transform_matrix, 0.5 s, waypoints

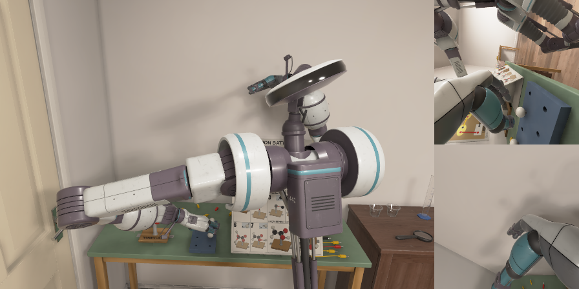R 620 -55 710, 24 89 -38, 94 -31 -13, 119, tips 21 -14 152, 30 130 154, 6 130 155. L 434 200 88, 54 -53 -65, 58 80 -17, 38, tips 21 -29 153, 34 -87 154, 9 -87 154. Base. Camera -762 471 926, 92 -24 -32, -25 -97 1
right matrix: 0.232 0.942 0.243 0.620 0.327 -0.311 0.892 -0.055 0.916 -0.128 -0.380 0.710; gripper: 0.119; thumb: 0.021 -0.014 0.152; index: 0.030 0.130 0.154; middle: 0.006 0.130 0.155
left matrix: -0.610 0.580 0.540 0.434 0.286 0.797 -0.532 0.200 -0.739 -0.170 -0.652 0.088; gripper: 0.038; thumb: 0.021 -0.029 0.153; index: 0.034 -0.087 0.154; middle: 0.009 -0.087 0.154
base: 0.000 0.000 0.000

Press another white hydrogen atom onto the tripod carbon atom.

right matrix: 0.232 0.942 0.243 0.619 0.326 -0.311 0.893 -0.055 0.916 -0.128 -0.379 0.710
left matrix: -0.605 0.581 0.544 0.434 0.291 0.798 -0.528 0.199 -0.741 -0.161 -0.652 0.083; index: 0.034 -0.086 0.154; middle: 0.009 -0.088 0.155
